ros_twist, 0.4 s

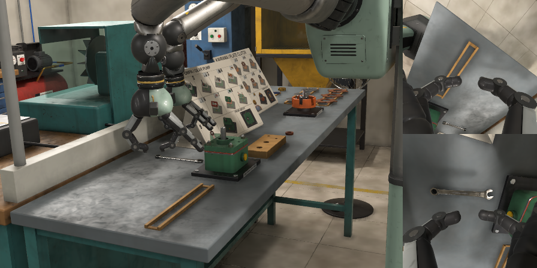R 597 -88 104, -4 -8 -100, -98 -19 5, 26, tips 0 -23 129, 23 103 129, 0 21 131, -23 103 129. L 414 377 179, 1 0 -100, 87 49 1, 24, tips 0 22 129, 23 -102 129, 0 -20 130, -23 -101 131. Base. Camera -187 1353 511, 43 -87 -25, -90 -43 -4

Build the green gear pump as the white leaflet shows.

right_twist: {linear: {x: 0.014, y: -0.003, z: -0.018}, angular: {x: 0.02, y: -0.03, z: 1.35}}
right_gripper: {position: 0.026}
right_thumb: {thumb_x: 0.000, thumb_y: 0.000, thumb_z: 0.000}
right_index: {index_x: 0.000, index_y: 0.000, index_z: 0.000}
right_middle: {middle_x: 0.000, middle_y: 0.000, middle_z: 0.000}
right_ring: {ring_x: 0.000, ring_y: 0.000, ring_z: 0.000}
left_twist: {linear: {x: 0.000, y: 0.000, z: 0.000}, angular: {x: 0.00, y: 0.00, z: 0.00}}
left_gripper: {position: 0.024}
left_thumb: {thumb_x: 0.000, thumb_y: 0.000, thumb_z: 0.000}
left_index: {index_x: 0.000, index_y: 0.000, index_z: 0.000}
left_middle: {middle_x: 0.000, middle_y: 0.000, middle_z: 0.000}
left_ring: {ring_x: 0.000, ring_y: 0.000, ring_z: 0.000}
cmd_vel: {linear: {x: 0.000, y: 0.000}, angular: {z: 0.000}}
